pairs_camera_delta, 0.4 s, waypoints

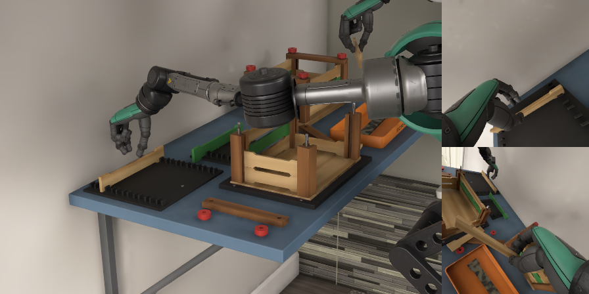R 350 -258 1904, 3 94 34, -99 -1 14, 2, tips 14 37 124, 23 54 125, 6 55 125, -10 39 58, -22 42 51. L -206 6 1723, -4 92 38, 84 24 -48, 22, tips 15 -28 124, 24 -65 125, 6 -65 126, -10 -40 66, -21 -39 60. Base. Camera 667, -3 -94 -35

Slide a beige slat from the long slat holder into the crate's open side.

R: position x=+0 y=+0 z=+0 grip=-2 thumb thumb_x=+1 thumb_y=+16 thumb_z=-5 index index_x=-2 index_y=-8 index_z=-3 middle middle_x=-1 middle_y=-9 middle_z=-5 ring ring_x=+0 ring_y=+1 ring_z=+0 little little_x=+0 little_y=+0 little_z=+0 | L: position x=+0 y=+19 z=+4 rotation rx=+0.0 ry=-0.1 rz=+0.1 grip=-9 thumb thumb_x=+0 thumb_y=-5 thumb_z=+0 index index_x=+0 index_y=+5 index_z=+0 middle middle_x=+0 middle_y=+6 middle_z=+0 ring ring_x=+0 ring_y=+0 ring_z=+0 little little_x=+0 little_y=+0 little_z=-1
